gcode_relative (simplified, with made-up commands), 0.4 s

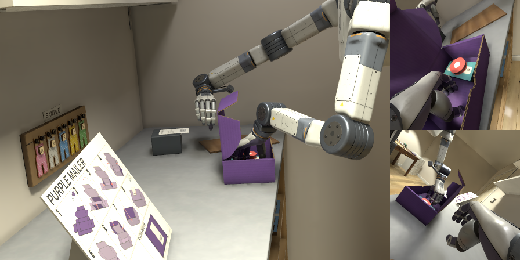R 571 -209 919, -7 51 -86, -22 83 51, 38, tips 15 20 124, 21 73 125, 4 74 125, -12 74 122, -27 76 109. L 404 1 817, 0 0 -100, -77 64 0, 39, tips 15 -19 124, 22 -73 125, 4 -74 125, -12 -74 121, -27 -76 109. Base. Camera 248 1558 1335, 21 -95 -23, -98 -19 -8

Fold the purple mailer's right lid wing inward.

T1 G91 G1 X-15.5 Y22.3 Z-0.4 A-0.7 B1.5 C1.5 S38.2
T2 G91 G1 X0.0 Y0.0 Z0.0 A0.0 B0.0 C0.0 S24.3
T2 M100 (thumb) 0.2 -1.5 0.1
